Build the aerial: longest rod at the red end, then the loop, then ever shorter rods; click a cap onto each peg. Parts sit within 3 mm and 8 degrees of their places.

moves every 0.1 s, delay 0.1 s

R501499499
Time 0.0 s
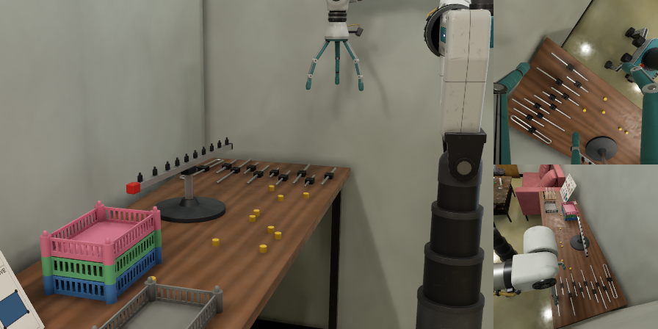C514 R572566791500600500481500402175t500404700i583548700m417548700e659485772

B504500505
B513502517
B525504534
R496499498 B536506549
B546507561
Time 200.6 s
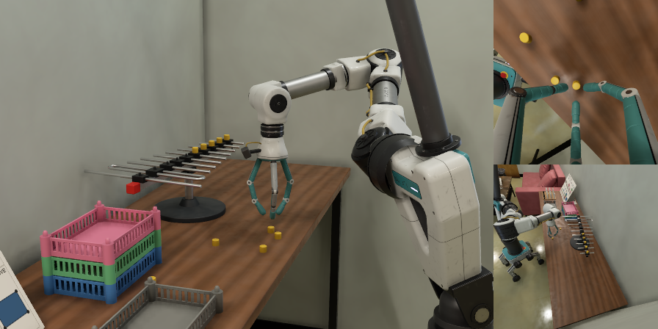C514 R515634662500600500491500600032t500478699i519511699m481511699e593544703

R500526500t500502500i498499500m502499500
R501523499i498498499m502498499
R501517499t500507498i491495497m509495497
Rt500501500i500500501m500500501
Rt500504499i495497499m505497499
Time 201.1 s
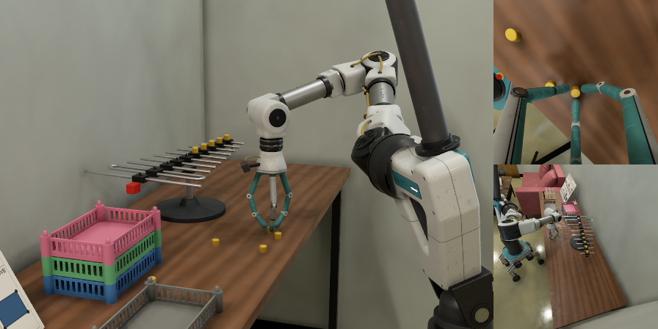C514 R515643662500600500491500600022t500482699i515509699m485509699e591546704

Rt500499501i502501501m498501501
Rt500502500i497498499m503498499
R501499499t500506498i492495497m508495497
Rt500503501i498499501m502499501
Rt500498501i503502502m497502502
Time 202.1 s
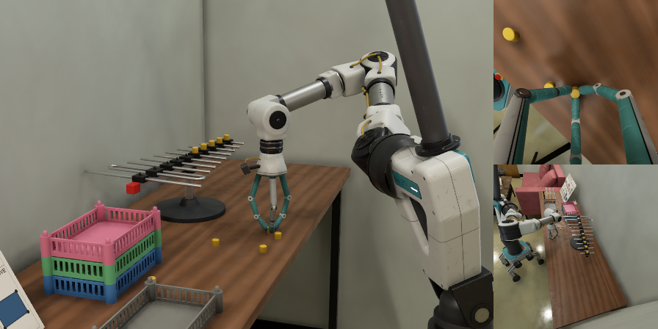C514 R515643662500600500491500600012t500487698i510506698m490506698e591546704

hold
R499487501
R497475503
R490459508
R483448512
R474443518
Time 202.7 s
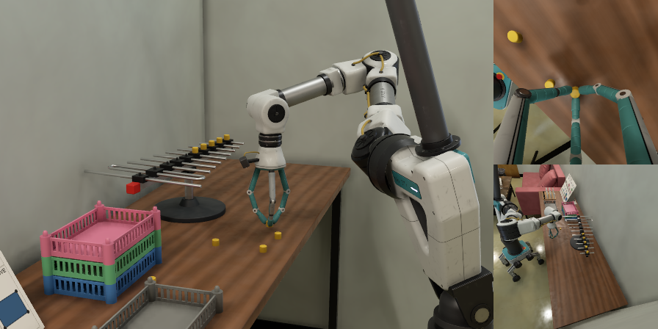C514 R513635664500600500491500600012t500487698i510506698m490506698e592545703

R468443522
R463446526
R460449528
R457452530
R456455531
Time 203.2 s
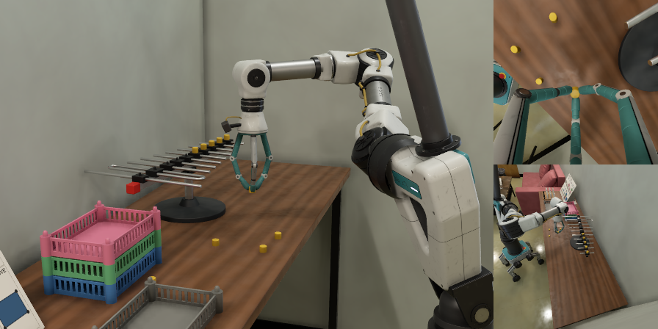C514 R500614674500600500491500600012t500487698i510506698m490506698e583544704

R454458533e458496498
R452461534e457492494
R451464535
R449467536
R448472537
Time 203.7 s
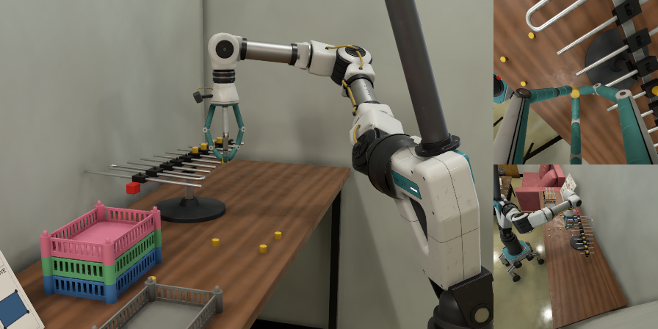C514 R481599687501600499491501600012t500487698i510506698m490506698e566540702

R447477538
R449489536
R454501533
R467512524
R480518515
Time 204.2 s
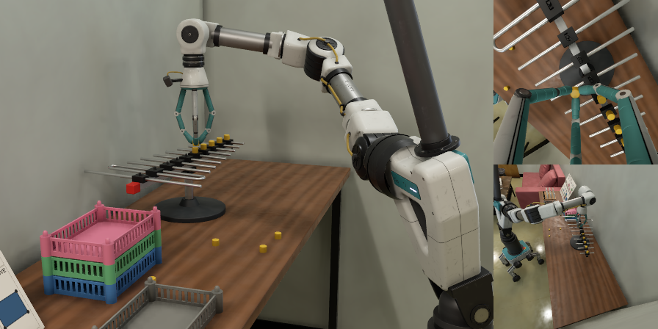C514 R459594703501600499491501600012t500487698i510506698m490506698e548536695

R491515507
hold
hold
hold
hold
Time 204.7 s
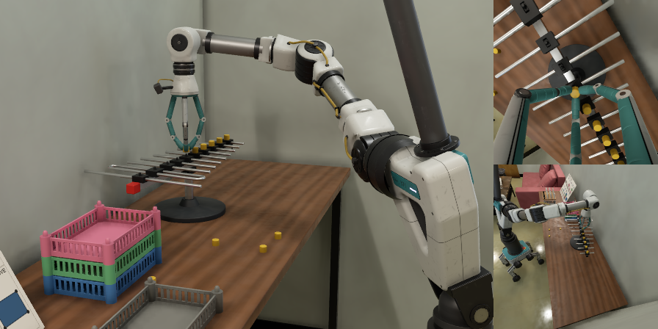C514 R457598705500600500491500600012t500487698i510506698m490506698e546538695

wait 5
R503499498
R503500498
R503502499
R502503499
R502505499
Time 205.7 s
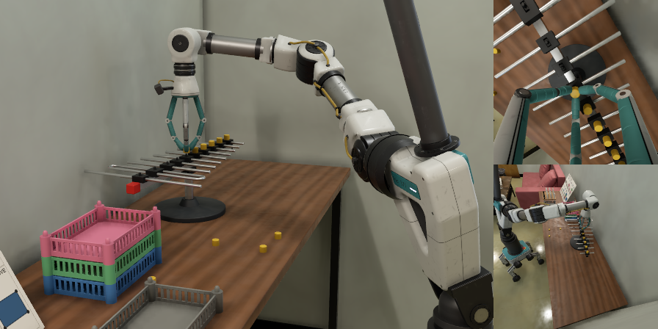C514 R457599705500600500491500600012t500487698i510506698m490506698e547538696

R502505499
R502504499
hold
hold
Ri484490494m516489493
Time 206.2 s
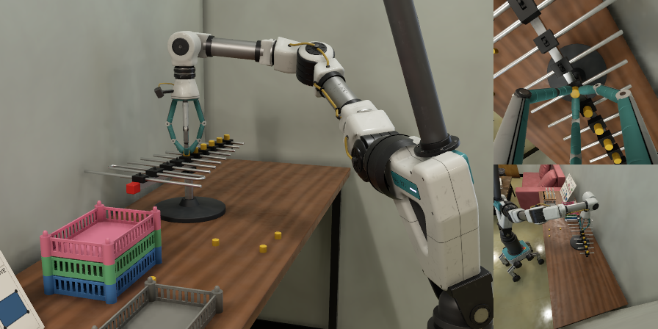C514 R457601705500600500491500600012t500487698i510506698m490506698e547539696

R502499499
hold
hold
R501503498t500521492i474484487m525484487
R501506498t500528488i466480481m533479481
R501510498t500529487i465479480m534478480
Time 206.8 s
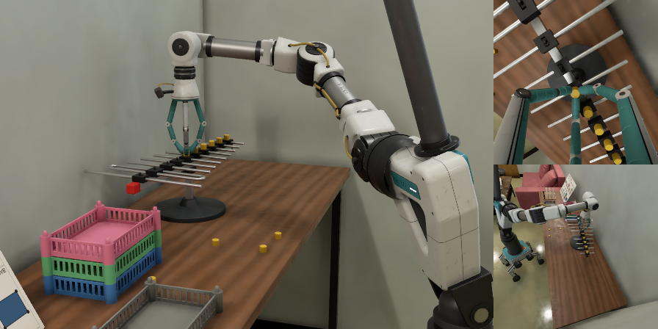C514 R457601705499600500491500600011t500488698i509506698m490506698e547539696

R501513498t500528488
R501514499m535477480
R501515499m535479480
R501515500
hold
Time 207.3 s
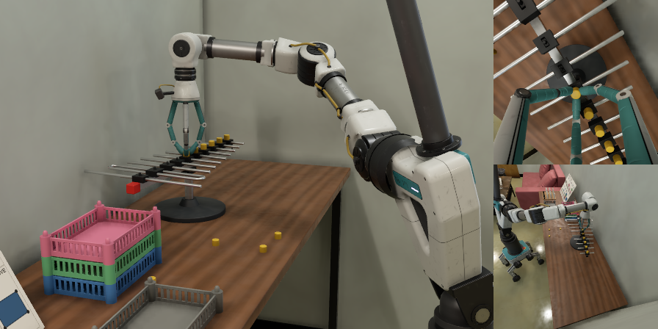C514 R457602705499600500491499600011t500489697i509508698m490507697e547540697

hold
R501506499
R502499499
R502496499
R502494499
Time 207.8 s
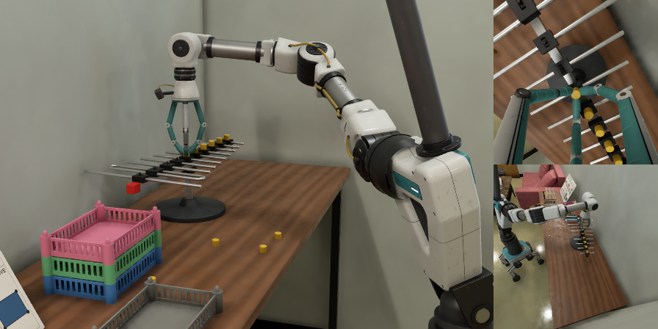C514 R457602705500600500491500600011t500489697i509507698m491507698e547539696

R502494499
hold
hold
hold
R502496498t500514495i482489492m518489492
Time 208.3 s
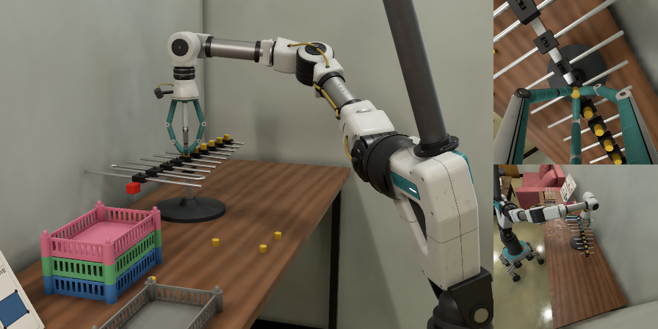C514 R457601705500600500491500600010t500488697i509507698m491506698e547539696

R502497498t500500499i500500501m500500501
R502496498t500499500i501500500m499500500
R502495498t500499500i501500499m499500499
R502491499t500498500i501500499m499500499
R503486498m499501500
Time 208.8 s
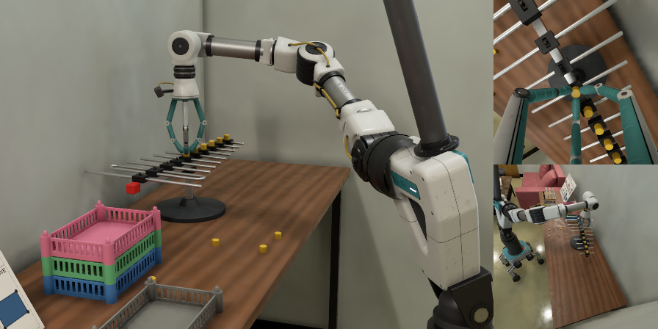C514 R457600705500600500491500600016t500486697i512508698m488508698e547538696

R509481493t500499500i501501500m499501500
R517479486t500496501i505503501m496502501
R530484475t500494502i506503501m494503501
R542491466i505502501
R550500459t500497501
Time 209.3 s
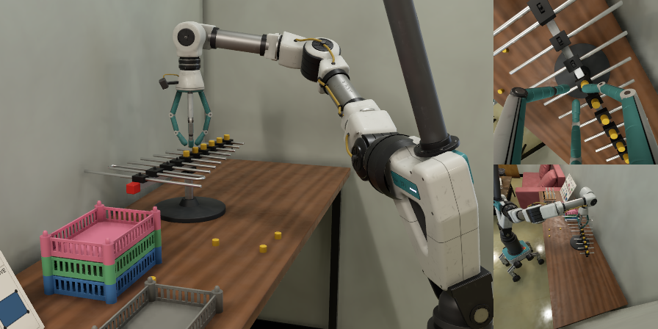C514 R464594698500600500491500600029t500479699i517511699m482511699e554537697

R553505456i502500500m498500500
R554510455t500499500e538513515
R554514455
R553517455
R553520455
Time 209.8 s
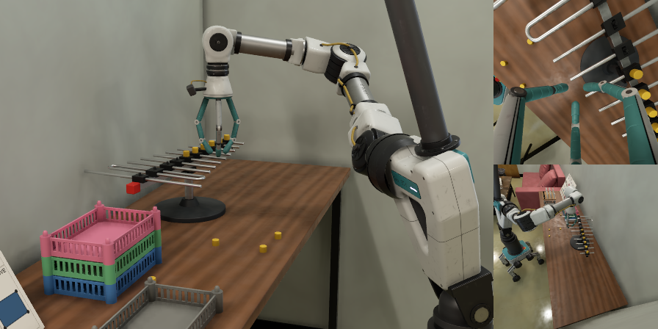C514 R484598681499600501491499600032t500478699i519511699m481511699e571541703

R552523456
R551525457
R550528458
R549531459
R547535460e526503499
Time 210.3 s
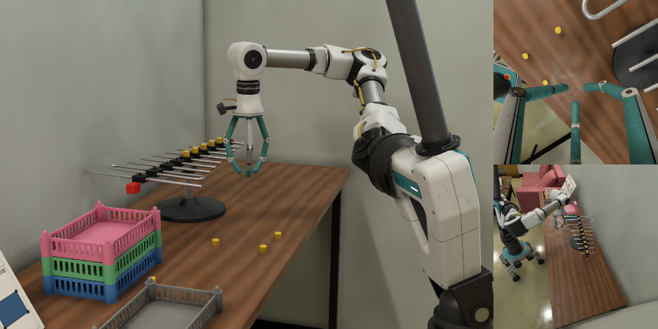C514 R505610663499600501491499600032t500478699i519511699m481511699e584544704

R545539463
R540544467
R533548472
R523544480
R514536487
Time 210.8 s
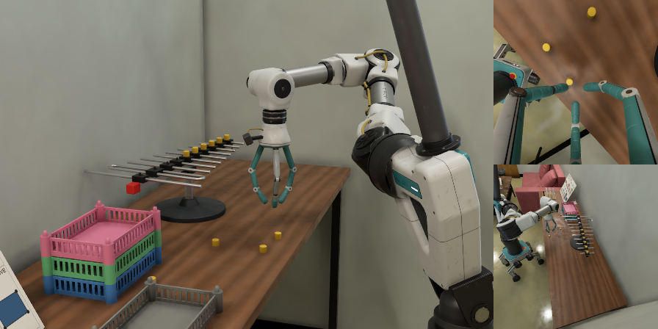C514 R518626652500600500491500600032t500478699i519511699m481511699e591545704

R507523493
hold
hold
hold
hold
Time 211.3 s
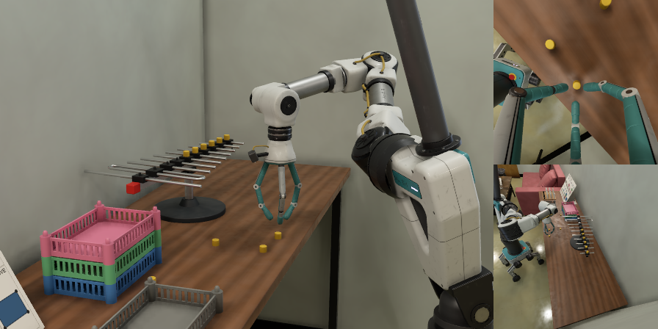C514 R520632651500600500491500600032t500478699i519511699m481511699e590546704

hold
hold
hold
R500499500
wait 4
R500506499
R500514500
R500522500
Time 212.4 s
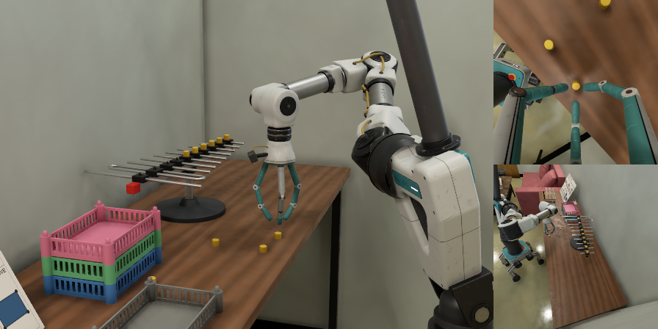C514 R519634651500600500491500600032t500478699i519511699m481511699e589546705

R500526501t500502500i498499500m502500500
R500522500t500504500i496498500m504498500
R501517499
R501510499t500504499i495497499m505497499
Rt500501500i499500500m501500500
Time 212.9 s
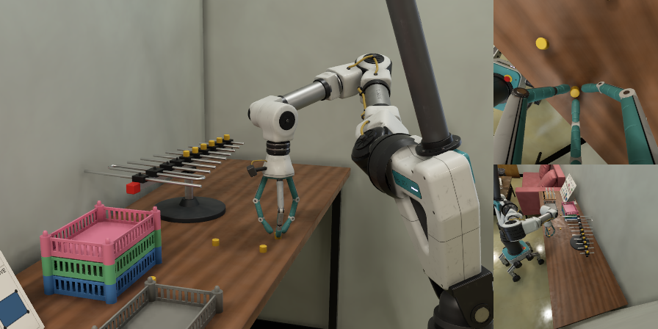C514 R519642651500600500491500600022t500482699i515509699m485509699e587548706

hold
Rt500501501i499499501m500500501
Rt500504501i497498501m503498501
Rt500504500
Rt500503499i496498499m503498499
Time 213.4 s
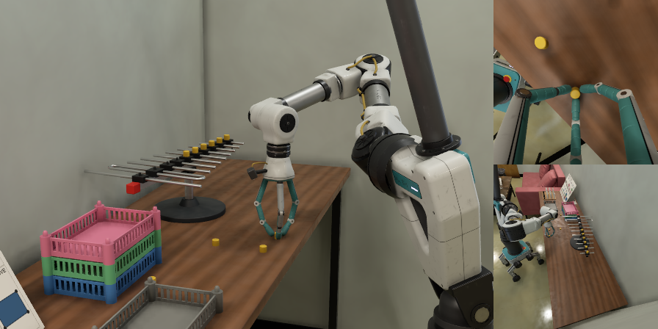C514 R519643651500600500491500600016t500486700i512507700m487508700e587548706

Rt500508497i490494496m509494496
Rt500511496i485492494m514492494
Ri487493495m513493495
Ri487492495m513493495
Rt500510497m513492495
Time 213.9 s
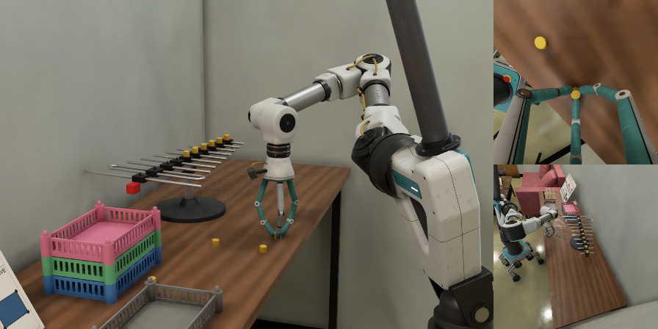C514 R519643651500600500491500600013t500488699i510506699m489507699e587548706

Rm514492495
hold
hold
R499486500t500513496i483490493m517490493
R495473502t500514495i482490492m518489492
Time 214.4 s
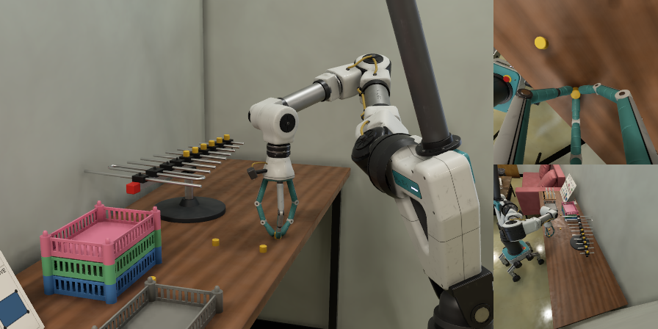C514 R519642651500600500491500600012t500488699i511506699m489507699e587548705

R487456507i481489492
R478447513
R468442519
R461443523
R456446526
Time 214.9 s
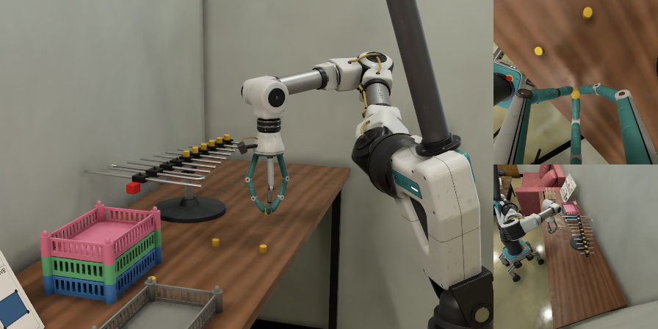C514 R510623657500600500491500600012t500488699i510506699m489507699e585546705

R453449528
R451453530
R449456531
R447459532e459493494
R446462532e458486489
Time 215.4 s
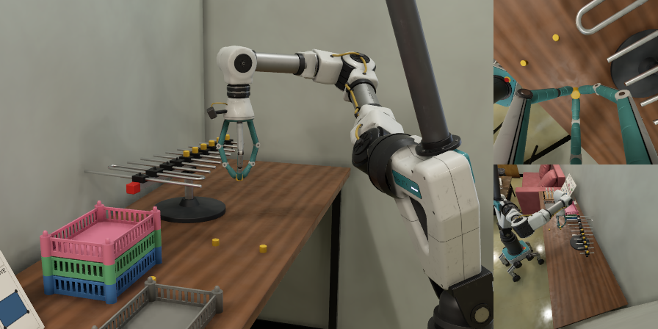C514 R488604671500600499491501600012t500488699i510506699m489507699e571546705

R444465533
R443468534
R441472535
R440478536
R441489535
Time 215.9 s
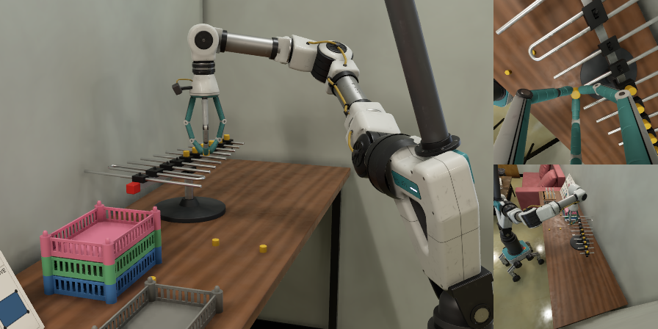C514 R467593683501600499491501600012t500488699i510506699m489507699e554537698

R446500532
R460512524t500513496i481490492m518488492
R475518515
R488516508
hold
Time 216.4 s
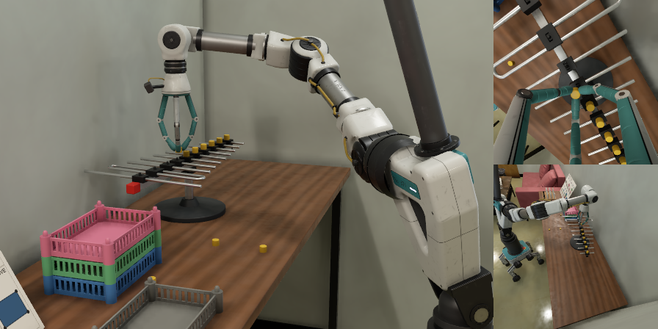C514 R452597693501600500491501600012t500488699i510506699m488506699e541536692

hold
hold
Ri482490492m519490492
hold
hold
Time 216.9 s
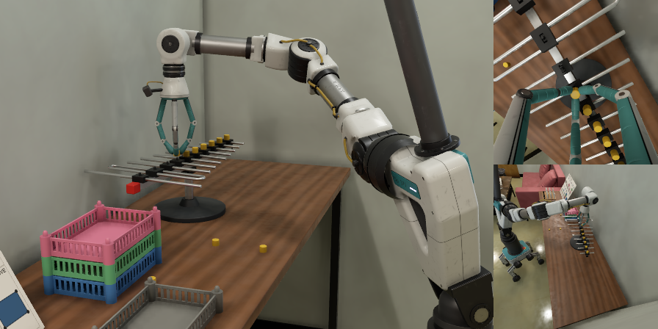C514 R451598693500600500491500600012t500488699i510506699m489507699e541536692

hold
R503498499
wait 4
R502499499
R502500499
R501501499
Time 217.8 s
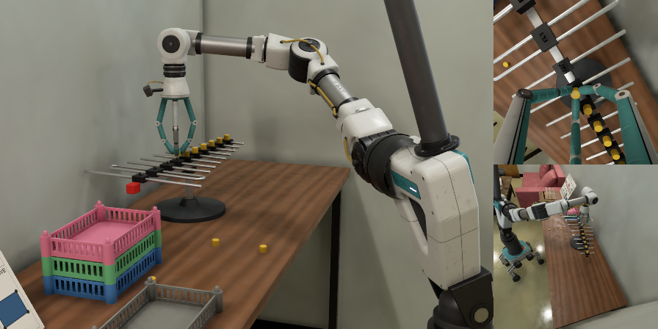C514 R451598693500600500491500600012t500488699i510506699m489507699e542536693

R501503499
R501505499
R502506499
R502505499
hold
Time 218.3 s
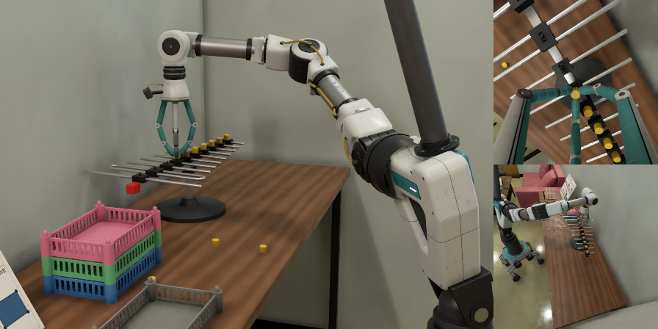C514 R451600693500600500491500600012t500488699i510506699m489507699e542537693

hold
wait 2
R502502499t499521492i472483486m529484486
R502506499t499528487i464478479m537479479
R502510499i463478479m538479479
R502513500i463478478
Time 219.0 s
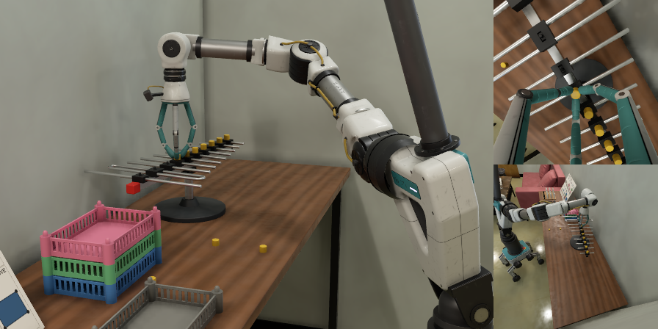C514 R451601693499600500491500600011t500490698i510506699m489507699e542538694

R502514500t499526489m537477479
R502515500
Rt500527488i463478479m536477480
hold
R501514501
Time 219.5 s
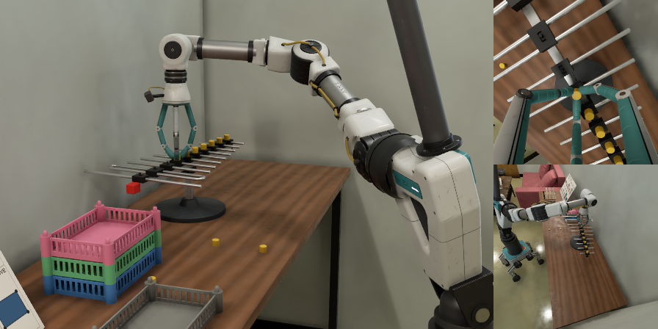C514 R451602693499600500491500600011t500491697i510507698m490509698e542538694

hold
hold
R502506500
R502499500
R502496500
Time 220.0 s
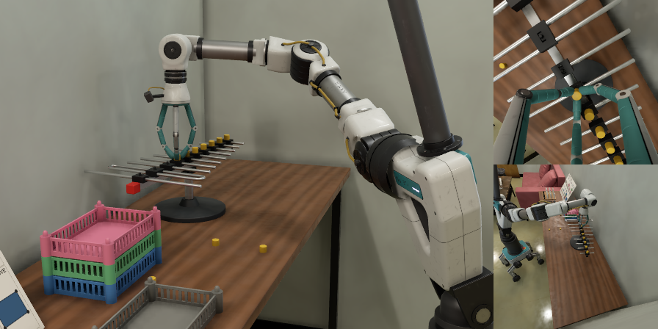C514 R451602693499600500491500600011t500491697i510507698m489509698e542538694

R502494499
R502494499
hold
hold
hold
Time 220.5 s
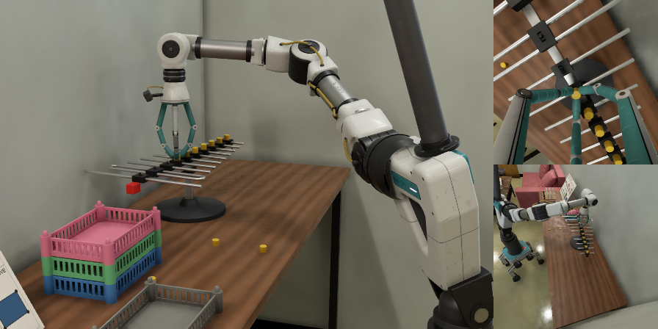C514 R451601693500600500491500600011t500490697i510506698m489508699e542537693

Rt500515495i481489492m519488492
R502497498t500500499i500500501m500500501
R502496498t500499500i501500500m499500500
R502495498t500499499i501500499m499501499
R502491499t500498500i501500499m499500499
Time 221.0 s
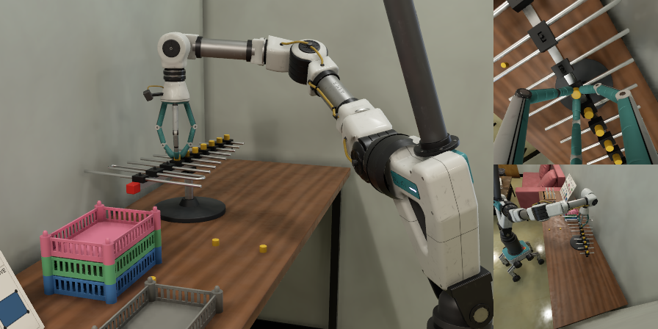C514 R451601693500600500491500600015t500488697i512507700m487509700e542537693

R503485498t500501500i499500500m501499500
R506473492t500494501i505503500m496502500
R511462482t500493501i506504500m495502500
R518455469500499500500t500492501i506503500m495502500
R524454457500498500500t500496501
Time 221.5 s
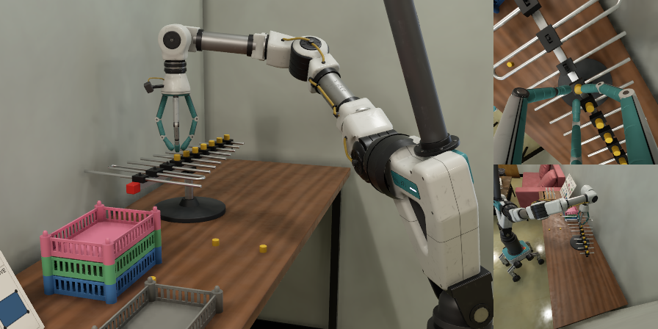C514 R453592690500600500491500600027t500481698i517510699m483511699e544533691

R529458448500496500500m498500500
R533465442500496500500t500499501
R536477439500496501500
R537489437499496503500
R537505437498496505500
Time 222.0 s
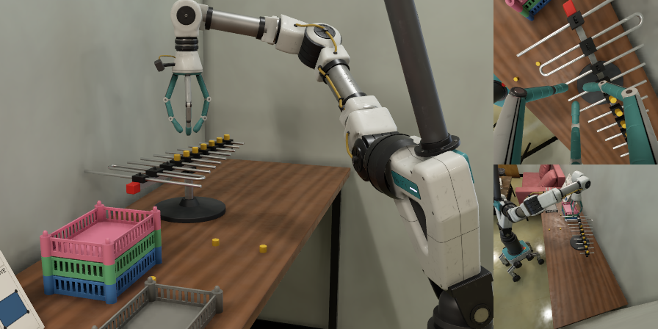C514 R464578669499600500487499599032t500478700i519511699m481511699e552526689

R536520440498496507500
R532536447498495505500
R527548454499495503500
R522558463499495501500
R517565470499496500500
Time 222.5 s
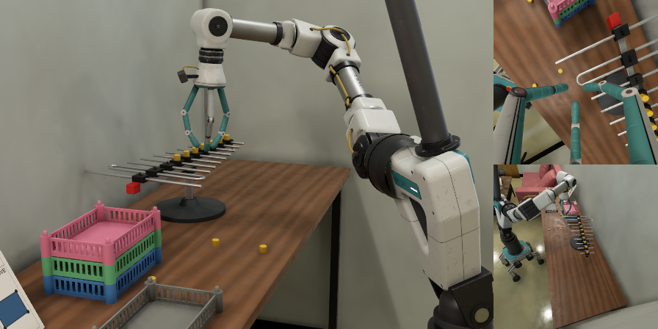C514 R476590648492600499481499598032t500478700i519511699m481511699e557531695

R514569478499496500500
R510571483500496500500
R507572488500496500500
R505569491e486525510
R504559495e488522508
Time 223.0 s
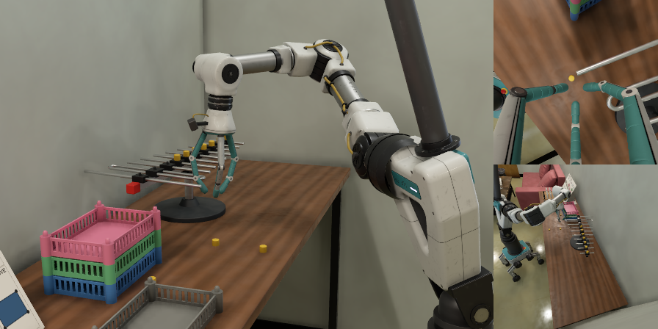C514 R480617640492600499476499597032t500478700i519511699m481511699e553541699

R503545497
R502527498
R502514499
hold
hold
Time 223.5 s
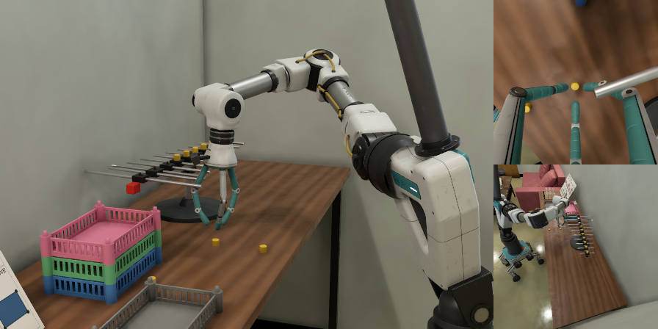C514 R480632639492600498475500597032t500478700i519511699m481511699e551544701

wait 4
R500498499
hold
hold
hold
R500506500
R500514500
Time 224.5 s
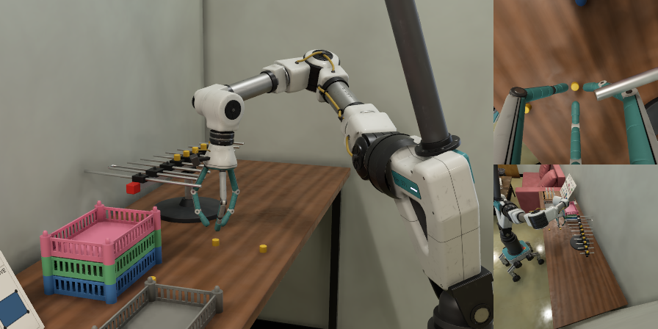C514 R480633639492600498475499597032t500478700i519511699m481511699e550544700

R500523500
R500526499t500503500i498499501m501499501
R501522499t500504500i496498501m503498501
R501517499m504498500
Rt500505499i494497498m506497498
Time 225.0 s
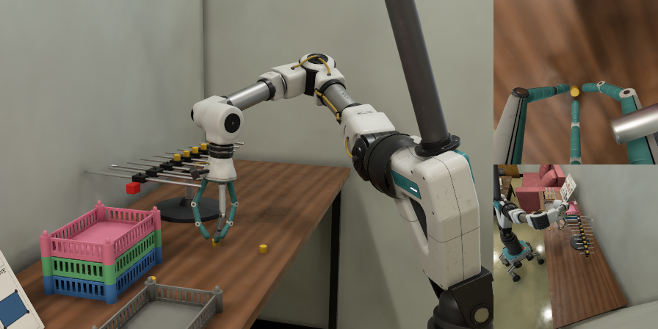C514 R480642639492600498475500597025t500482700i516509700m483509700e548547701

Rt500501500i500500499m501500500
Rt500499500i501501500
Rt500502501i499500501m501500501
Rt500504500i497498500m504498500
Rt500501500i500499500m501499500
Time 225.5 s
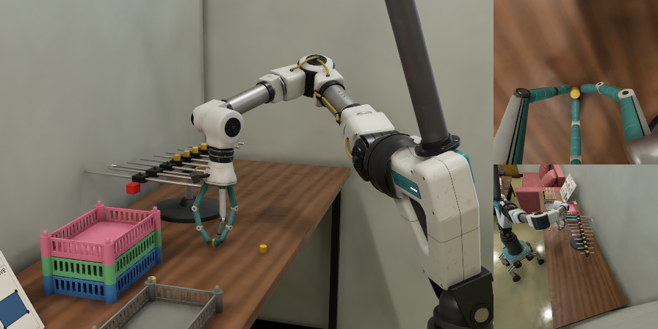C514 R480643639492600498475500597018t500486700i513508699m487508700e548548701

Rt500505498i494496498m507496498
Rt500510496i487493495m513492495
Rt500515495i481490493m519489492
Rt500514495i482490493
Rm519489492
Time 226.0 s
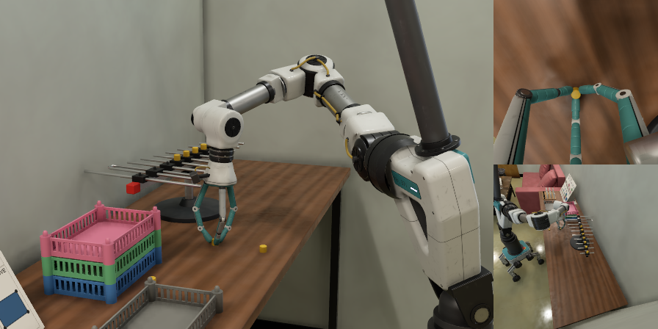C514 R480643639492600498475500597012t500488698i511506699m489507699e548548701

hold
Rt500512496i484490493m518489492
hold
hold
R501488500
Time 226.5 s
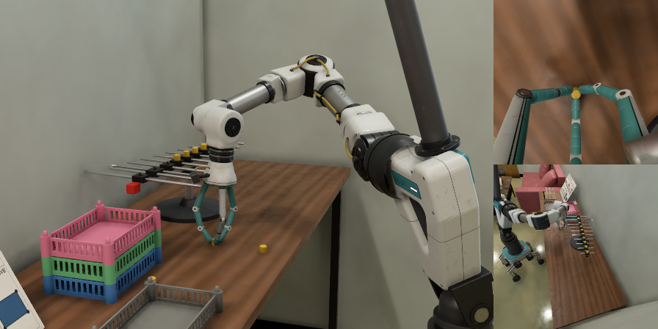C514 R480643639492600498475500597012t500488698i511506699m489507699e548548701

R501474500t500513496i482491493
R499456500
R498443500
R494434500500501500500
R492430501500503500500
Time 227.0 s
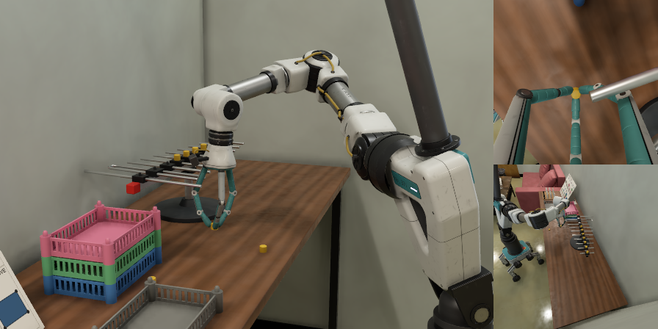C514 R479627640492600498475500597012t500488698i511506699m489507699e551543700

R489429503
R487429504500504500500
R483431506499504500500
R479432508499504500500
R475434512500503499500
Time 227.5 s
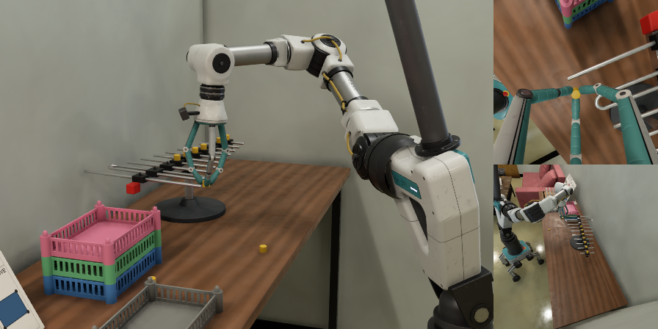C514 R472598642492600498480500598012t500488698i510506699m489507699e553532694

R471437516500503499500
R467442522501503497500
R464447527501504496500
R461457536502504495500
R460468543502504495500
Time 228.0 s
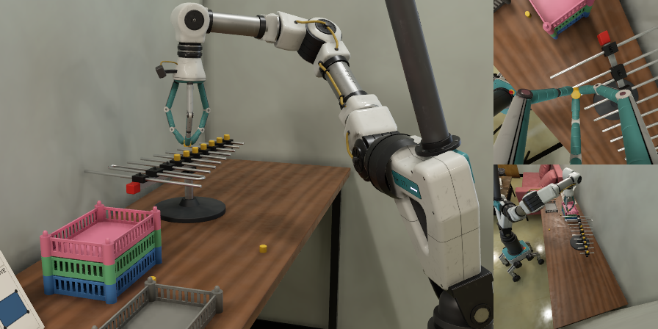C514 R460578651496600499485501599012t500488698i510506699m489507699e545522684

R463485551502504496500
R467501555501504498500
R475519556m519489492
R482534553501503500500
R490546544501503500500
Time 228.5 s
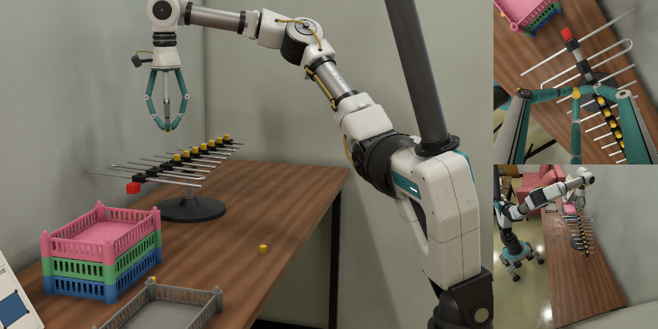C514 R447579672501600499489501599012t500488698i511506699m489507699e536525681

R495552534
R499548522
R501539512
R501524504500500501500
hold
